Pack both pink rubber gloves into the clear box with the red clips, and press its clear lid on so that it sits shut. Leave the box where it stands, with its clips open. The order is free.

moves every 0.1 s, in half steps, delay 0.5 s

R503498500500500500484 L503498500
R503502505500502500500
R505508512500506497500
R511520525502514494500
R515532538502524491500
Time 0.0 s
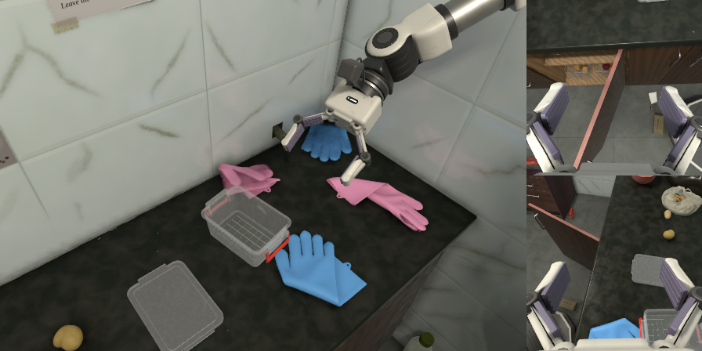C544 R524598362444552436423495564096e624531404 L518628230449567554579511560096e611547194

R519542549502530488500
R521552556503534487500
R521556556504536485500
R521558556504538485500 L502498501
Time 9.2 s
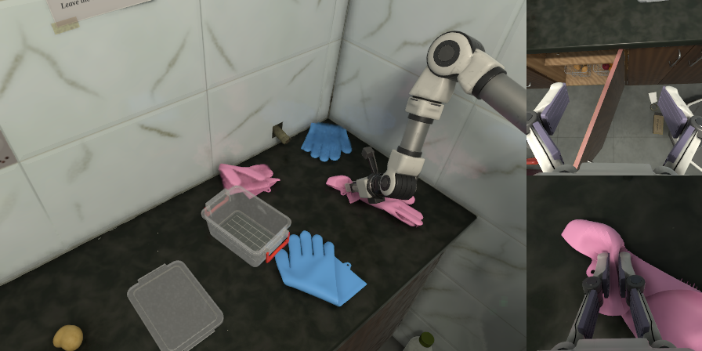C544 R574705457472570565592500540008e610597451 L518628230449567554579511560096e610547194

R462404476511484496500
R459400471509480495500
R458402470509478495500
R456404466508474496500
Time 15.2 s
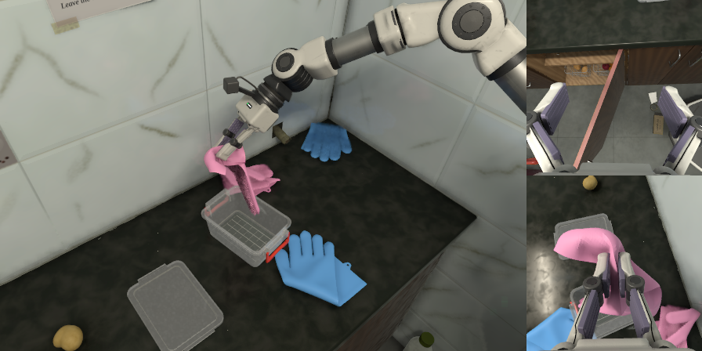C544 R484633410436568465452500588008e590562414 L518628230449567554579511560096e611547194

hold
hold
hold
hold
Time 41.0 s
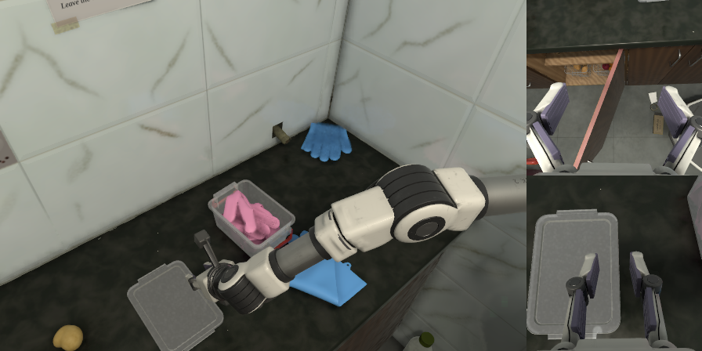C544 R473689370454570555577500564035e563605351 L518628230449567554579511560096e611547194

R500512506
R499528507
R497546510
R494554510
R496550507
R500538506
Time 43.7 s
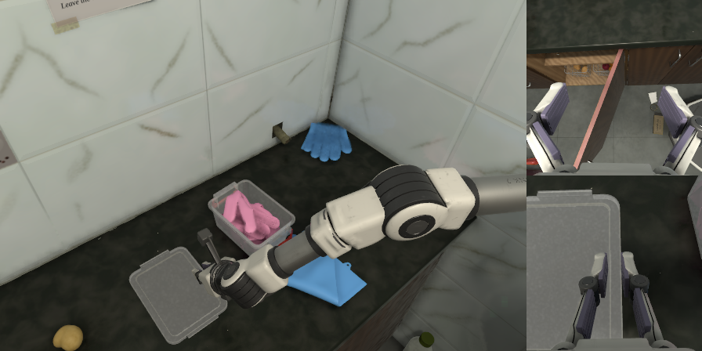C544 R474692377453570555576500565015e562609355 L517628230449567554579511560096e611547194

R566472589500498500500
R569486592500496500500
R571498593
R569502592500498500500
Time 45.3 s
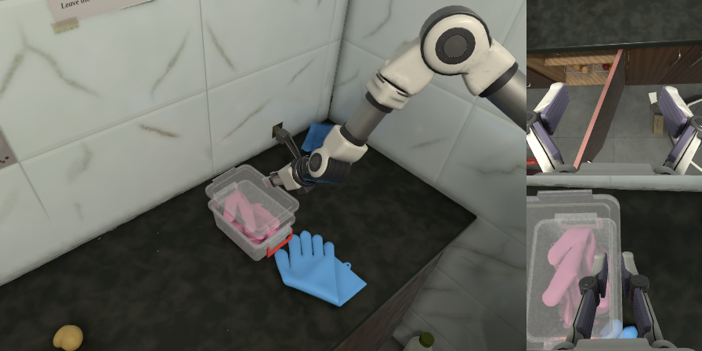C544 R513672429450570551571500571015e581566405 L517628230449567554579511560096e611547194

hold
hold
hold
R503510500
R501522498
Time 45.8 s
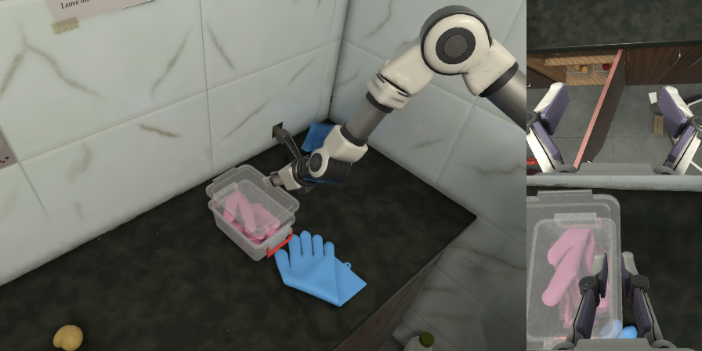C544 R513672429450570551571500571015e581566405 L518628230449567554579511560096e611547194

R500534500
R500538500
R501534498
R503526500497498500500
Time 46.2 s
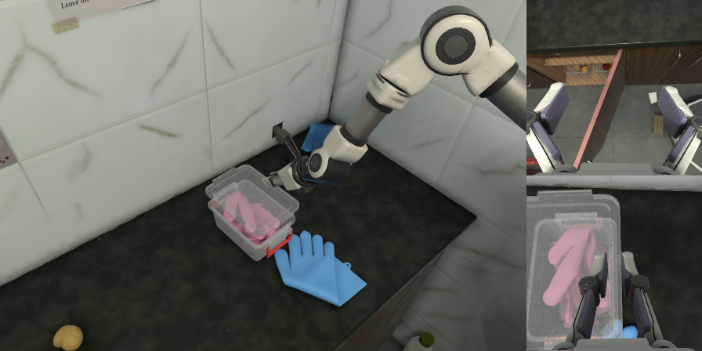C544 R513671428450570551571499571015e581566404 L518628230449567554579511560096e611547194

R503520500
R504516501500500500500
hold
hold
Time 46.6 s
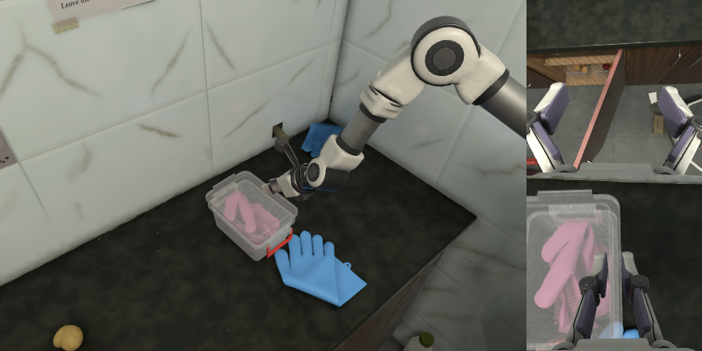C544 R512678428450570551571499570015e578571403 L518628230449567554579511560096e611547194

hold
hold
R500498497500498500500
R497498495500496500500
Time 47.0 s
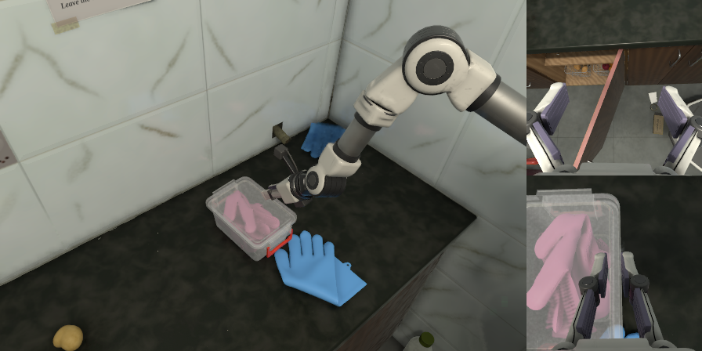C544 R512683428450571550571500571015e576574403 L518628230449567554579511560096e611547194

R492500491500494500500
R489500488500492500500
R489498488499490502500
R489498488499490502500
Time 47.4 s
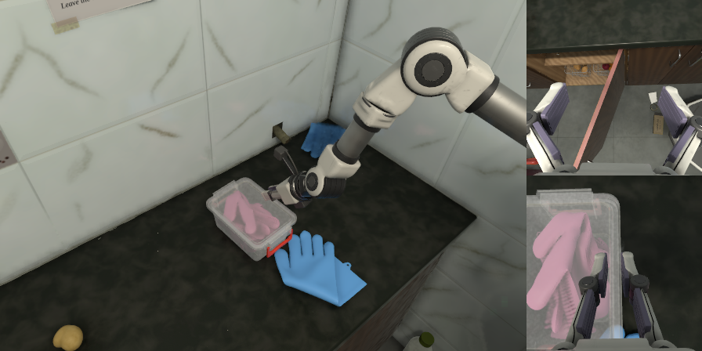C544 R512684428450571550571500571015e576575403 L518628230449567554579511560096e611547194

R492498491500492500500
R495498493500494500500
R498498496
hold
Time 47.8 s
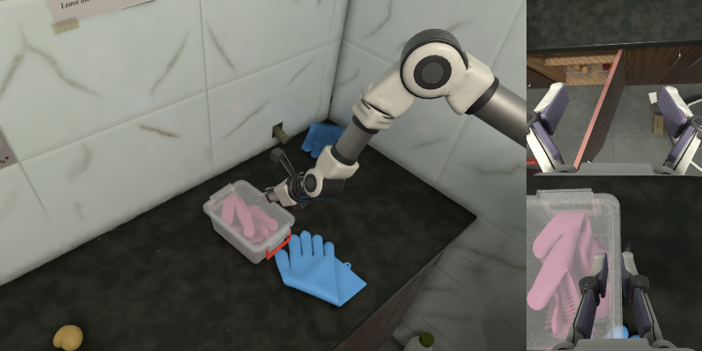C544 R510684426448571548567500574015e575575402 L518628230449567554579511560096e611547194

hold
hold
R503498500500500500514
hold
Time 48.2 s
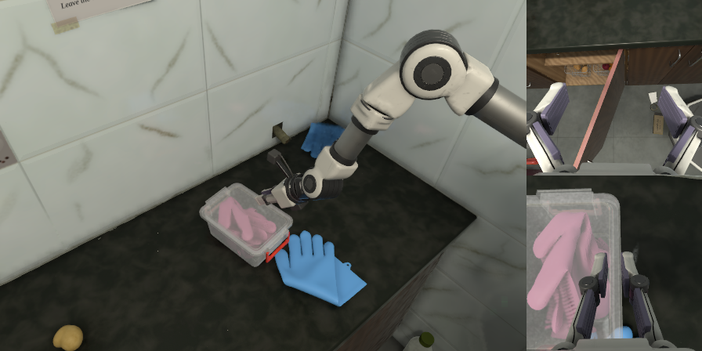C544 R508684424445571545563500577015e575575401 L518628230449567554579511560096e611547194

hold
hold
R502494501
R502484501
R497472495
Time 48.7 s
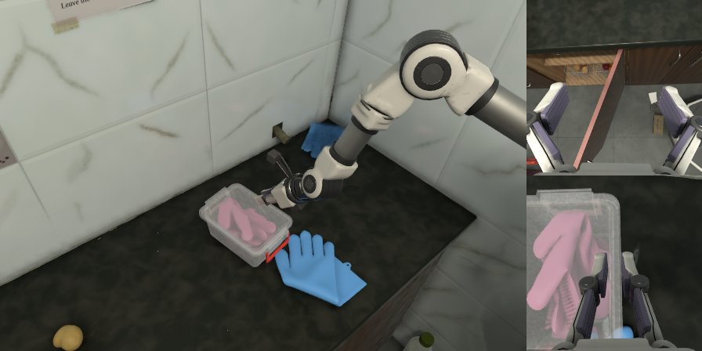C544 R508684424445571545563500578018e575575401 L518628230449567554579511560096e611547194

R485460480
R470464462
R453480445
R454504446
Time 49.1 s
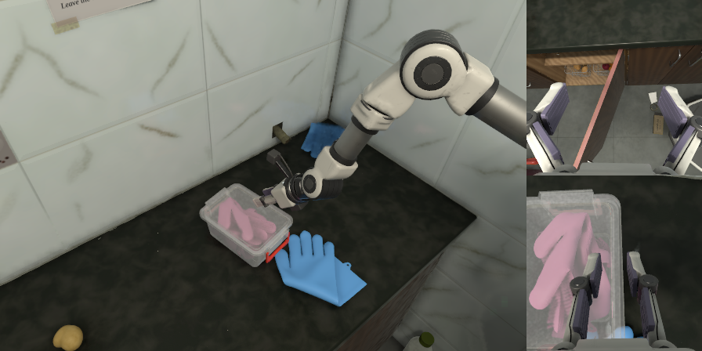C544 R508683424445571545563500578029e575575401 L518628230449567554579511560096e611547194

R471528466
R490536487
R500532500
R505526504
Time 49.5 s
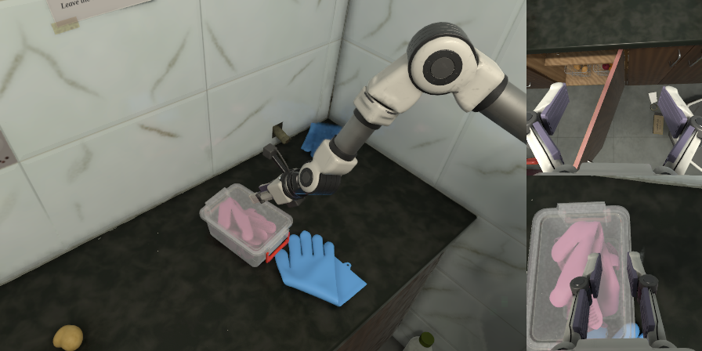C544 R504677420445571545563500578029e575570396 L518628230449567554579511560096e611547194

R503522503
R503522500
R503528500
R504534501
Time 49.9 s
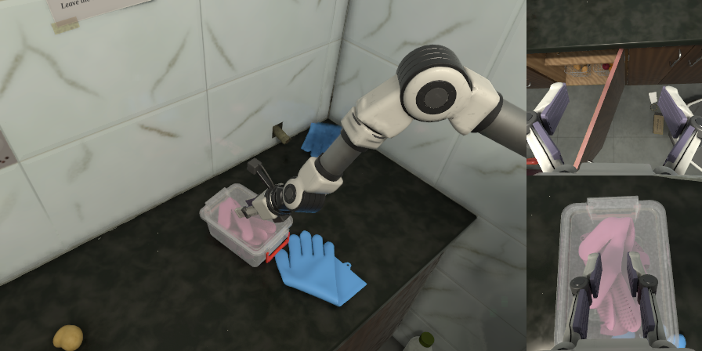C544 R497681412446571545563500577029e570576387 L517629230449567554579511560096e611547194

R504538501
R503540503497498495497
R503540503495498493508
hold
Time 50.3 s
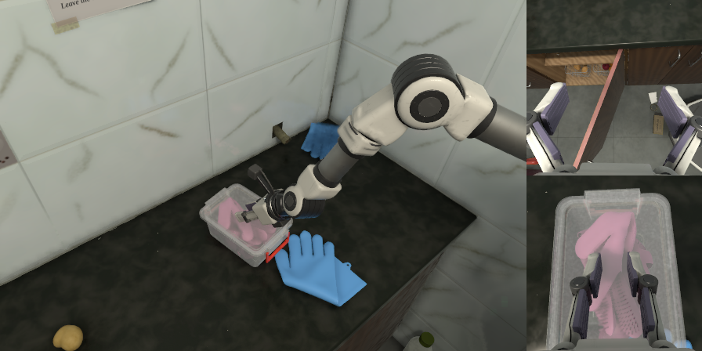C544 R497684412445570545563500577029e569579386 L518628230449567554579511560096e611547194

hold
hold
hold
R503528503
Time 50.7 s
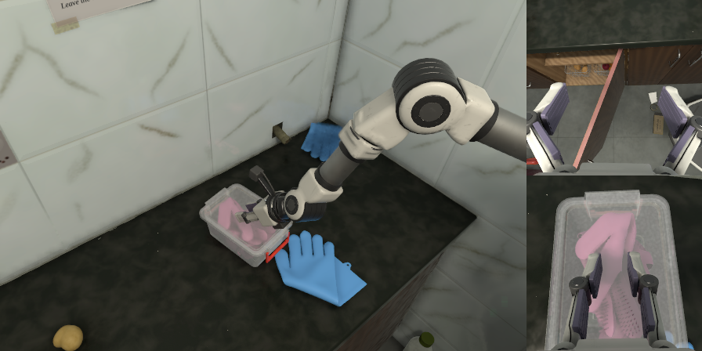C544 R497685412443568547563500577029e568581386 L519628229449567554579511560096e610547195

R503510503
R504480501
R507446498498498499540
R525414489500500503540
R548406477499500504540
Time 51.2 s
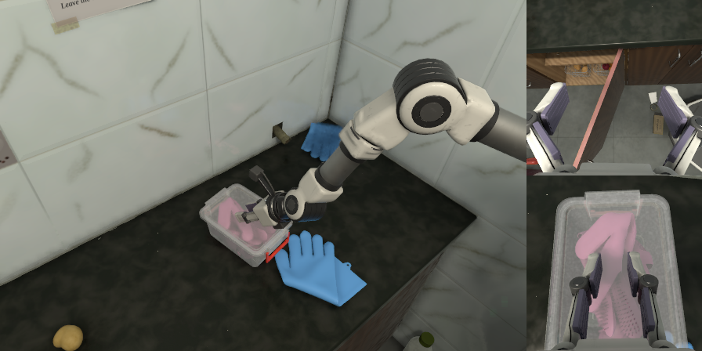C544 R497685412443568546563500577029e568581386 L518628229449567554579511560096e610547195

R557412472499498504540
R553428474499498504531
R537450481
R522470490
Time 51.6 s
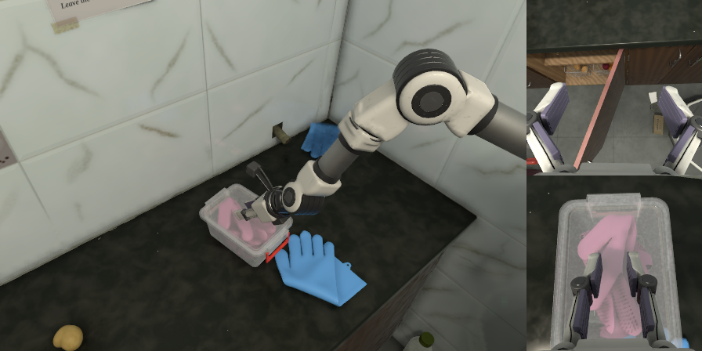C544 R497680412445571544563500578028e571575387 L517629230450568554579511560096e611548195

R511486496500500500500
hold
hold
hold
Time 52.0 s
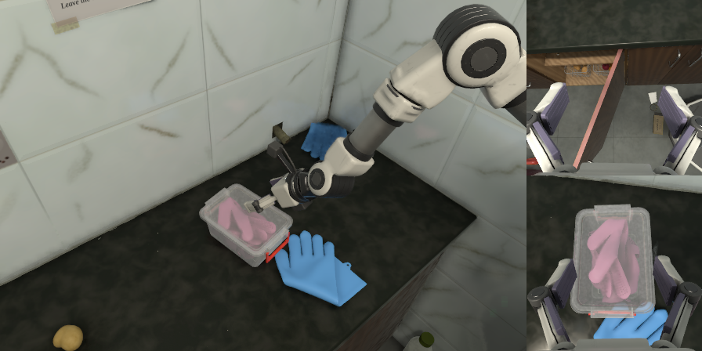C544 R507662406442569543562502579092e581557385 L518628230449567554579511560096e611547194

hold
hold
hold
hold
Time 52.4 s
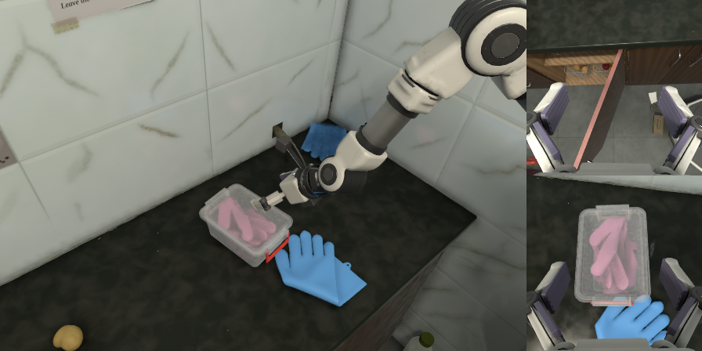C544 R510658405442569543562503579096e584553384 L517628230449567554579511560096e611547194

hold
hold
hold
hold
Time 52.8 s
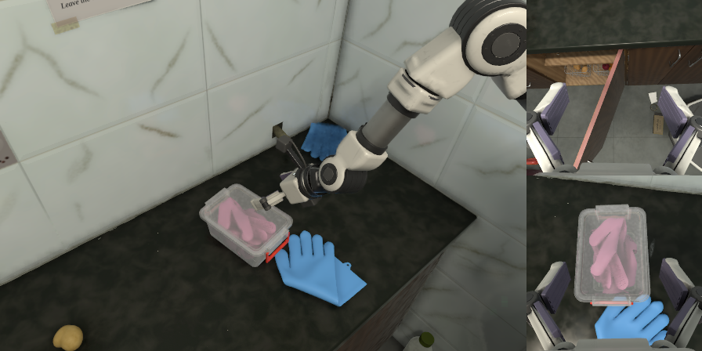C544 R510658405442569543562503579096e584553384 L518628230449567554579511560096e611547194

hold
hold
hold
hold
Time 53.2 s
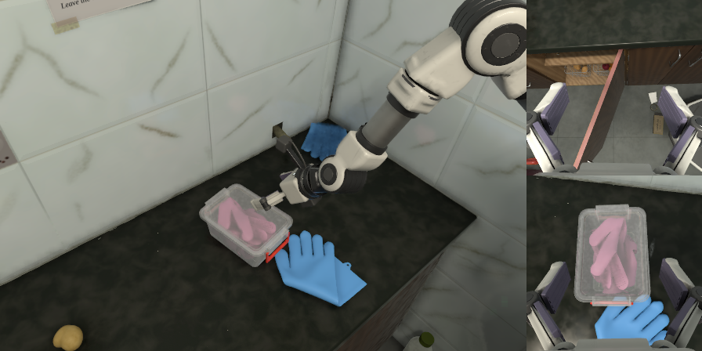C544 R510658405442569543562503579096e584553384 L518628230449567554579511560096e611547194

done
